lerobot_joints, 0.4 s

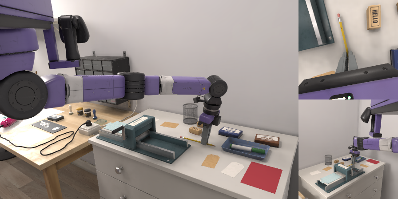R joints -43 80 89 46 -75 -92 42, 917 284 22, -12 12 -98, 71 71 0, 6. Torso joints 363. Camera 575 -590 512, 12 95 -29, 99 -14 -6
{"j1.pos": -43.3, "j2.pos": 80.4, "j3.pos": 88.6, "j4.pos": 46.0, "j5.pos": -75.3, "j6.pos": -91.7, "j7.pos": 41.9, "grip.pos": 5, "t1.pos": 362.7}

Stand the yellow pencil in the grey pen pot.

{"j1.pos": -52.6, "j2.pos": 83.2, "j3.pos": 85.3, "j4.pos": 60.8, "j5.pos": -74.4, "j6.pos": -89.5, "j7.pos": 30.6, "grip.pos": 0, "t1.pos": 362.0}
